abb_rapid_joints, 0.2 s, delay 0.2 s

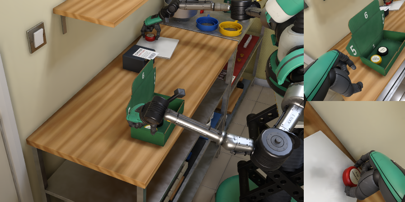R joints 74 58 -71 48 80 -40 -10, 638 -574 870, 6 -15 -99, 99 -7 7, 33, tips 15 14 124, 15 79 125, 6 44 68, -10 40 61, -21 40 55. L joints 62 65 -44 85 107 -73 -27, 535 301 993, -13 -25 -96, -72 69 -8, 22, tips 15 -21 124, 15 -73 125, 7 -43 74, -10 -40 66, -22 -39 60. Torso joints 249. Base. Camera 407 1336 1863, 9 -80 -59, -99 -13 2
T_ROB_R: MoveAbsJ [74.3,58.4,-71.1,47.5,80.1,-40.1,-9.7], vmax, fine, tool0;
T_ROB_R: g_MoveTo 32.6;
T_ROB_R: Set_thumb [15.0,13.8,124.1];
T_ROB_R: Set_index [14.7,79.0,125.0];
T_ROB_R: Set_middle [6.2,43.8,68.0];
T_ROB_R: Set_ring [-9.6,40.0,60.6];
T_ROB_R: Set_little [-20.7,39.6,54.8];
T_ROB_L: MoveAbsJ [62.0,64.6,-43.5,85.3,107.2,-72.8,-27.3], vmax, fine, tool0;
T_ROB_L: g_MoveTo 21.7;
T_ROB_L: Set_thumb [15.2,-21.4,124.4];
T_ROB_L: Set_index [15.3,-72.9,125.3];
T_ROB_L: Set_middle [6.5,-43.5,73.9];
T_ROB_L: Set_ring [-9.7,-40.1,66.1];
T_ROB_L: Set_little [-21.7,-39.2,59.8];
Set_torso [249.2];
Set_base [0.0,0.0,0.0];

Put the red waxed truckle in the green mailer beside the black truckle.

T_ROB_R: MoveAbsJ [77.6,60.5,-73.1,50.6,79.7,-42.4,-7.7], vmax, fine, tool0;
T_ROB_R: g_MoveTo 17.6;
T_ROB_R: Set_thumb [15.3,27.6,122.4];
T_ROB_R: Set_index [15.9,65.2,123.4];
T_ROB_R: Set_middle [6.2,43.8,64.0];
T_ROB_R: Set_ring [-9.6,41.0,56.6];
T_ROB_R: Set_little [-21.0,40.7,52.1];
T_ROB_L: MoveAbsJ [61.9,64.7,-43.5,85.4,107.3,-72.7,-27.4], vmax, fine, tool0;
T_ROB_L: g_MoveTo 21.6;
T_ROB_L: Set_thumb [15.3,-22.0,124.2];
T_ROB_L: Set_index [15.2,-73.4,125.4];
T_ROB_L: Set_middle [6.5,-43.5,74.1];
T_ROB_L: Set_ring [-9.8,-40.1,65.6];
T_ROB_L: Set_little [-21.6,-39.3,59.9];
Set_base [0.1,-0.1,0.0];
